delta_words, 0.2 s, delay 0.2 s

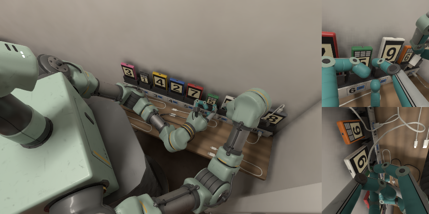R 255 710 348, 8 94 34, -88 23 -41, 13, tips 0 28 101, 7 1 141, -8 1 141. L 195 754 403, 73 8 67, 55 -65 -52, 9, tips 0 0 147, 16 -10 108, -17 -10 108. Base. Camera 1705, -4 88 48, 100 5 0

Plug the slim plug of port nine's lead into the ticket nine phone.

R right 4 up 31 away 19 tipaway 3 ccw 16 tipright 13 close 13t500500500i490499495m510499495 L right 0 tipaway 0 open 1t500500500i500500501m500500500 B500500500
